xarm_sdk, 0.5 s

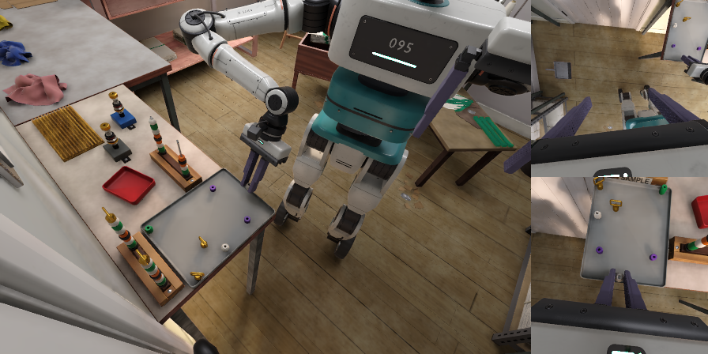R 422 -206 59, 36 -9 -93, -25 -97 0, 19. L 380 160 393, 0 0 -100, 0 -100 0, 128. Base. Camera 802 9 667, -56 -25 -79, -49 87 8
right.set_servo_cartesian([422.0, -205.8, 59.4, -179.9, -22.1, -14.8])
right.set_gripper_position(128)
left.set_servo_cartesian([380.0, 159.6, 393.3, 179.9, 0.0, 0.1])
left.set_gripper_position(850)
base.move(0.0, 0.0, 0.0)

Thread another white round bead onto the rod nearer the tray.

right.set_servo_cartesian([440.1, -298.4, 133.7, -179.9, -21.9, -14.8])
right.set_gripper_position(108)
left.set_servo_cartesian([379.8, 158.9, 393.5, 180.0, 0.0, 0.1])
